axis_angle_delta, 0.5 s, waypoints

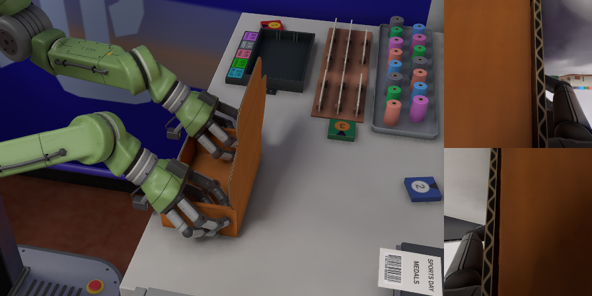R 550 -104 34, 82 0 -57, 1 100 1, 4, tips 18 -14 143, 18 6 140, -18 5 143, -18 -14 143. L 551 99 35, 82 -1 -57, 2 100 0, 4, tips 18 13 142, 18 -7 140, -18 -7 144, -18 13 143. Base. Camera 722 -829 805, -18 75 -63, 98 22 -1

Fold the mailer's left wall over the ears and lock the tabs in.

right position: -0.3 -0.3 0.0; rotation: 0.36 -0.93 0.11 0.5; gripper: 0.0; thumb: 0.0 1.1 -0.5; index: 0.0 -1.2 -0.6; middle: 0.0 -3.3 -2.5; ring: 0.0 2.7 -1.4
left position: -0.3 0.1 -0.1; rotation: 0.43 -0.80 0.41 0.5; gripper: 0.0; thumb: 0.0 -0.9 -0.4; index: 0.0 1.4 -0.6; middle: 0.0 3.1 -2.1; ring: 0.0 -2.6 -1.4
base: 1.5 0.6 -2.1
